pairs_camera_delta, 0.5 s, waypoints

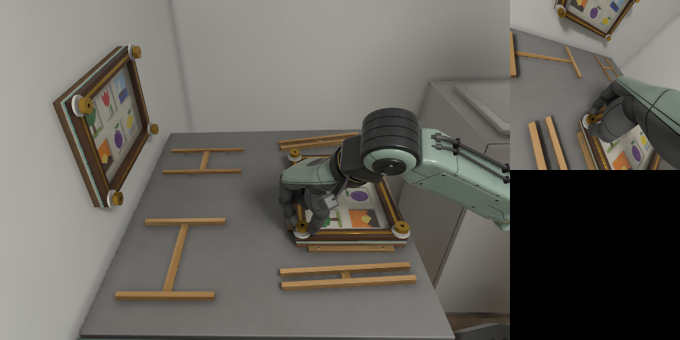R 89 97 668, 3 80 60, -62 -46 64, 7, tips 13 37 148, 26 73 150, 8 54 83, -14 50 74. Base. Camera 1306, -4 -81 -58

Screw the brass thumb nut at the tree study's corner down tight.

position x=+0 y=+0 z=-1 grip=+8 thumb thumb_x=+5 thumb_y=-6 thumb_z=+0 index index_x=-4 index_y=+6 index_z=+0 middle middle_x=+0 middle_y=+0 middle_z=-1 ring ring_x=+0 ring_y=+0 ring_z=+0 | base forward=+0 left=+0 turn_left=+0.0
